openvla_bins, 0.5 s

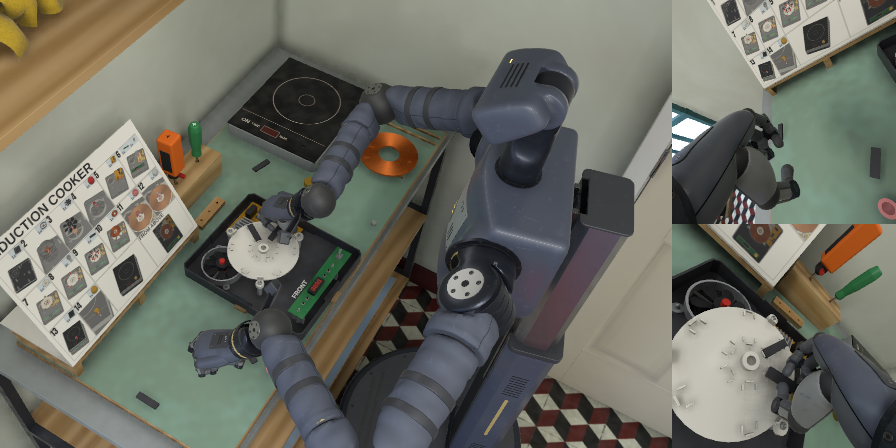R -136 19 1703, -2 54 84, -84 -46 27, 3, tips 18 34 106, 18 59 108, 7 45 63, -10 42 56, -22 41 51. L -225 266 1408, -8 61 79, 98 20 -6, 14, tips 18 -26 107, 17 -67 108, 6 -44 74, -10 -40 66, -21 -39 59. Base. Camera 2253, 8 -61 -79

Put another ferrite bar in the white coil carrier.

127 129 134 129 118 116 0 128 128 128 128 128 128 128 128 128 128 128 128 128 128 128 128 128 128 128 128 128 37 128 128 128 128 128 128 128 128 128 128 128 128 128 128 128 128 128 128
